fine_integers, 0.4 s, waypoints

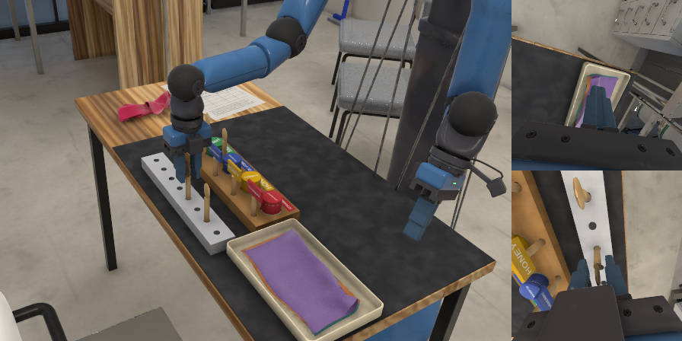R 609 -85 100, 0 0 -100, 100 -4 0, 27. L 412 384 188, 40 6 -91, 90 12 41, 0. Base. Camera 1084 809 790, -50 -67 -56, -82 57 6
60897,-8530,9956,-22597,-21781,9,2702,41172,38395,18821,18638,21303,4565,0,0,0,0

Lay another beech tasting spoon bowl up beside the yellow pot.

60907,-8531,8493,-22609,-21785,-20,2702,41172,38388,18820,18640,21305,4564,0,-9,13,3
